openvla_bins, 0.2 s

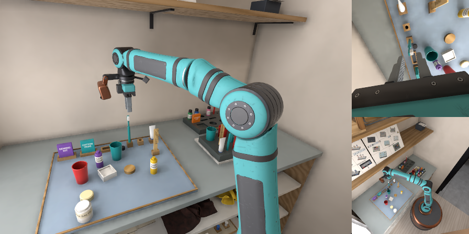R -219 -42 859, -4 90 42, 41 40 -82, 28. Camera 557, 5 -91 -42

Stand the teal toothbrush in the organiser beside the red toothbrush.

127 131 129 128 128 128 64
